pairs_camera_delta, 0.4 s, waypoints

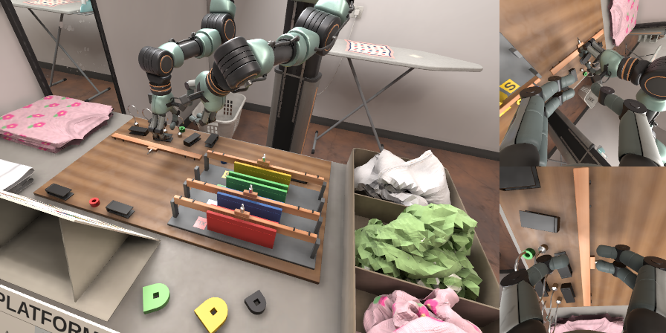R -270 -110 868, -6 76 65, -30 60 -74, 36, tips 0 -27 129, 12 26 131, -12 26 131. L -148 -150 685, -53 19 83, -44 -89 -8, 24, tips 0 21 145, 12 -20 147, -12 -20 147. Base. Camera 1397, 6 -76 -64

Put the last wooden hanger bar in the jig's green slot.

R: position x=-5 y=+60 z=+46 rotation rx=-0.5 ry=+0.4 rz=+0.2 grip=+1 thumb thumb_x=+0 thumb_y=+0 thumb_z=+0 index index_x=+0 index_y=+0 index_z=+0 middle middle_x=+0 middle_y=+0 middle_z=+0 | L: position x=+0 y=+0 z=+0 thumb thumb_x=+0 thumb_y=+0 thumb_z=+0 index index_x=+0 index_y=+0 index_z=+0 middle middle_x=+0 middle_y=+0 middle_z=+0 | base forward=+0 left=+0 turn_left=+0.0
